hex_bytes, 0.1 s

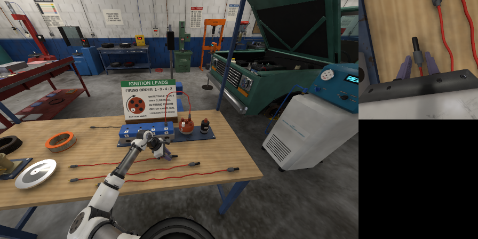R -64 637 446, 51 86 7, 12 1 -99, 34. Base. Camera 656, 0 62 79, 100 0 0

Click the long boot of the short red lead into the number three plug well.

800800800800800800FFE800800800
